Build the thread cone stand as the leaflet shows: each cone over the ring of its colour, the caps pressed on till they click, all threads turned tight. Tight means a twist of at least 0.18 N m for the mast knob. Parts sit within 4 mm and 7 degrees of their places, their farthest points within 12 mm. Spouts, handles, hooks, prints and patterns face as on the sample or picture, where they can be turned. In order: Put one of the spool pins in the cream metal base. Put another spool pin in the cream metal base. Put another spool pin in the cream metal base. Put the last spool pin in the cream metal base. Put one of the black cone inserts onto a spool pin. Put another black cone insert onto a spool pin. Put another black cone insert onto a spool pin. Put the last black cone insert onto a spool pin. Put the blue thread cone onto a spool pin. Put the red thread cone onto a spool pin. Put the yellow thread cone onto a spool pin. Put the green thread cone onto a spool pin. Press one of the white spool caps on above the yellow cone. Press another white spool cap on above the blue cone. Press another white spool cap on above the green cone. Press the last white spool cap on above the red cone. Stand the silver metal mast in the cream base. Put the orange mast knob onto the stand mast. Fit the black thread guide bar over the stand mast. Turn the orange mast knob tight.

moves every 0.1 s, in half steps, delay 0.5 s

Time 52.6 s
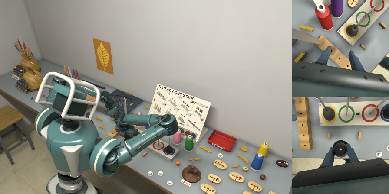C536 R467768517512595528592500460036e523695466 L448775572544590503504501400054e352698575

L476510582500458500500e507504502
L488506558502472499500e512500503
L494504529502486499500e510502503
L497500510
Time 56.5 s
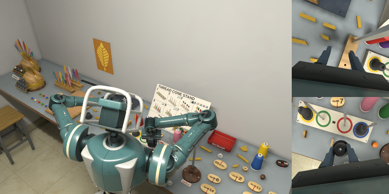C536 R504768506503595530599500489036e574695473 L441779582520589540589500455054e370704523

B500494504
hold
hold
hold
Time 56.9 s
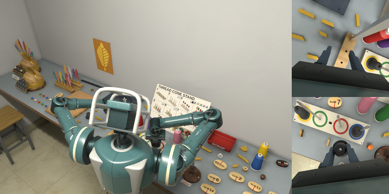C536 R509768505502595530600500493036e580695476 L443779579519590541591500458054e374704517

E491500
E473500
E459500
E460500
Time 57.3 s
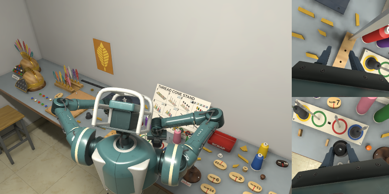C536 R510768505502595530600500494036e581695476 L443779578518590541591500459054e375704516

hold
hold
hold
hold
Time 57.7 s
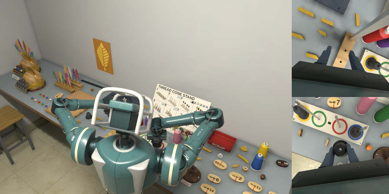C536 R510768505502595530600500494036e581695476 L443779578518590541591500459054e375704516

hold
hold
hold
R498490510498516501500 L476502514500496500500
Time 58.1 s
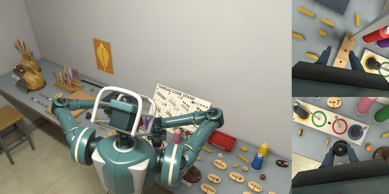C536 R510768505502595530600500494036e581695476 L443779578518590541591500459054e375704516

R496482520496536502500 L450506529500492500500
R493474530494556501500 L420510546500486500500
R491470536492570502500 L400512556500482500500
R490470538493578504500e455480526 L387512564500478500500e480512487
R489474541494580505500 L385512565500476500500e490510494
R491478545496580506500 L385512565500476500500e497510499
R492480544497574508500 L384514563500476500500
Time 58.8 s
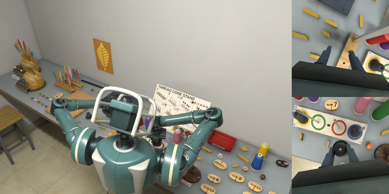C536 R510766508506596527597501476036e577694479 L436780582517590541593500462054e372705514

R495484540498556505500 L389514564500478500500
R498490532499534503500 L398512559500480500500
R500496518501516502500 L416508548500486500500
R501498506501506502500 L442506533501490502500
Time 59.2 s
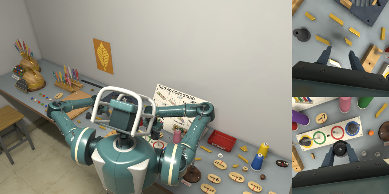C536 R507760516516598515568500427036e568691484 L412782595510590543598500478054e369708512

L470502517
R500500500
hold
hold
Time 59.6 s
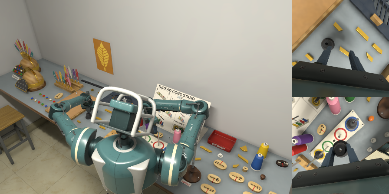C536 R506757524516598508538501407036e564691486 L388785608503590544600499494054e372713515

R522508505499500498500
R543516510
R543520510497500499500
R530522507
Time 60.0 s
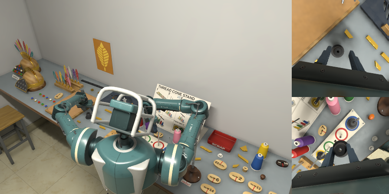C536 R506757525516598508536501407036e564691486 L383786611501590544600500497054e374714516

R516518505
R507514501
R502514499
R500514500501500497500
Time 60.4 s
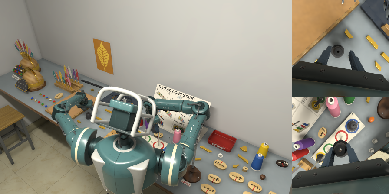C536 R512759526517598507536500407036e568693485 L383786611501590544600500497054e374714516

R497508499506500486500
R496504500511500472500
R495504498514498464500
R495506498513498467500
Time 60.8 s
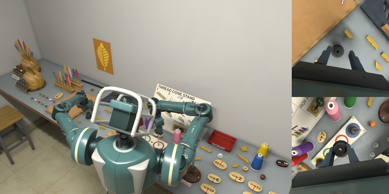C536 R515763527517598506537500407036e569695485 L383786611501590544600500497054e374714516

R497502499508500480500
hold
hold
R500500500500500500500
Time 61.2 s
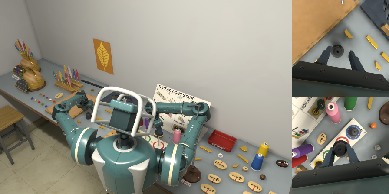C536 R514765527530595512537500407036e562693488 L383786611501590544600500497054e374714516

R498506501 L498506501
R500528500 L496526500
R500554500 L493548499
R500576500501500497500e484534517 L496558500
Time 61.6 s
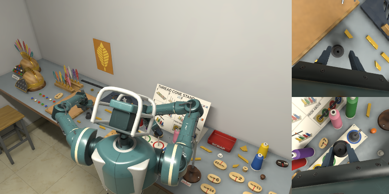C536 R514765526541590516537500407036e557691490 L383786611501590544600500497054e374714516

R497590499 L498554501499500498460
R499586498 L500532500499500498460
R499572498 L500512500500500500460
R500550500 L500500500501500502460
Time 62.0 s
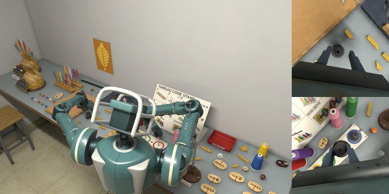C536 R514769526541590516537500407036e557695491 L382789611501590544600500497054e374717517

R499532498
R500516500
hold
R500504500500500500500 L500500500
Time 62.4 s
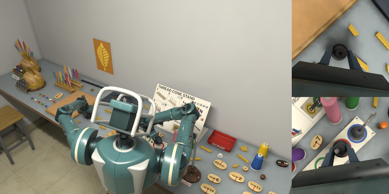C536 R514787526543589516537500407036e553704495 L382798611502590544600499497037e376721518

hold
R500504500500500500510 L500496500
R500502500500500500506 L500474500
R500502500500500500510 L504448498
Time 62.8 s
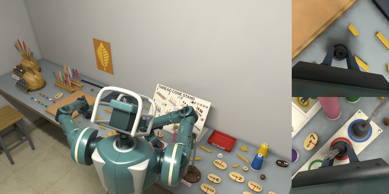C536 R514792526543589517537500407036e552707495 L382798611501590544600500497035e376721518

L517430485497500499500
R497494499500500500508 L535428467493500499500
R489476496 L561434448489500501500e475448477
R479454493 L582446431487500502500e481450480
R470436488 L596452424487500502500
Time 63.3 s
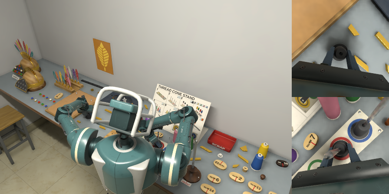C536 R513793526543589517537500407042e552707495 L382795611501590544600500497035e375718517

R465426484 L599460420485500501500
R469416482501500502500 L603464423485500501500
R484412477499500503514 L603466423485500501500
R519418471 L605464424485500501500e527468514
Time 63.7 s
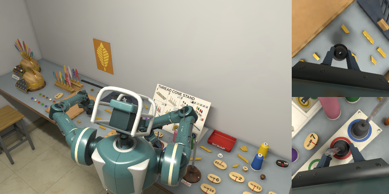C536 R512789526543589517537500407054e551704495 L392780603501592539600500497035e369707512

R555432466 L606466426486500498500e536464518
R587450464499500503500 L608468425487500500500
R609466462e604474431 L608468425487500500500
R618482464496502502500e606484421 L610470428491500500500
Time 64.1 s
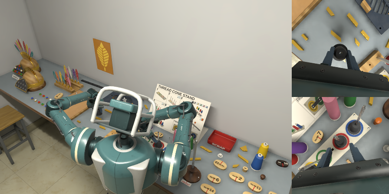C536 R505773522542589517537500407054e551694493 L413772587500595530600501497035e370701512

R620490468496502502500 L609472431496500500500
R621496470499500503500 L609476431
R623500469499500503500 L610478433e575468521
R623504469 L611482432e585468519
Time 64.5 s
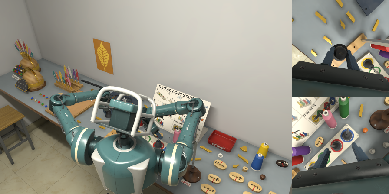C536 R519759515541590517537501407068e569687482 L436764571500598521600500497035e379694516

R622506471498500501500 L611486432e590474516
R622508471496500502500 L609494436e596482513
R622510471 L602500441e593486508
R623510473499500503500 L582504453
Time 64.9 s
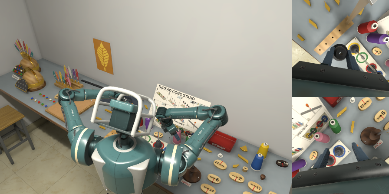C536 R545757508539591516537501407068e590689461 L459759556500598518600501497035e393688521

R623510473499500503500 L555506466
R621512474 L527504482
R621514474498500501500 L509502496
R621514474499500503500
